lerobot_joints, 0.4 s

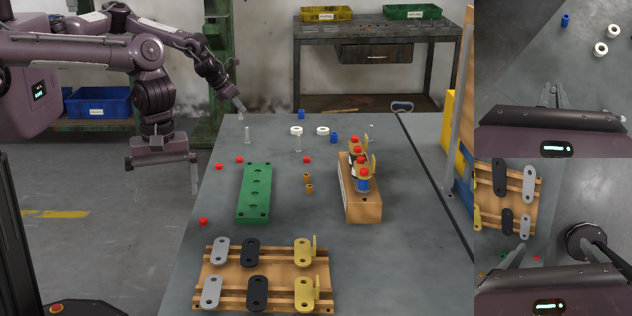R joints 128 47 -130 98 -76 23 26, 503 -294 180, 0 0 -100, -95 -31 0, 110. L joints 101 75 -119 88 -45 -20 -52, 577 534 74, 50 28 -82, 50 -87 0, 11. Torso joints 713. Base. Camera 770 -1226 684, -11 90 -41, 99 10 -4
{"right_j1.pos": 128.0, "right_j2.pos": 47.3, "right_j3.pos": -130.5, "right_j4.pos": 97.6, "right_j5.pos": -75.8, "right_j6.pos": 23.0, "right_j7.pos": 26.1, "right_grip.pos": 100, "left_j1.pos": 100.8, "left_j2.pos": 75.1, "left_j3.pos": -118.7, "left_j4.pos": 87.6, "left_j5.pos": -44.8, "left_j6.pos": -19.5, "left_j7.pos": -51.6, "left_grip.pos": 10, "t1.pos": 712.7, "forward.pos": 0.0, "left.pos": 0.0, "turn_left.pos": 0.0}

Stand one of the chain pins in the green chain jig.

{"right_j1.pos": 127.9, "right_j2.pos": 47.3, "right_j3.pos": -130.5, "right_j4.pos": 97.4, "right_j5.pos": -75.7, "right_j6.pos": 23.1, "right_j7.pos": 26.0, "right_grip.pos": 100, "left_j1.pos": 104.7, "left_j2.pos": 73.5, "left_j3.pos": -113.6, "left_j4.pos": 94.7, "left_j5.pos": -54.6, "left_j6.pos": -21.0, "left_j7.pos": -48.7, "left_grip.pos": 0, "t1.pos": 712.7, "forward.pos": 0.0, "left.pos": 0.0, "turn_left.pos": 0.0}
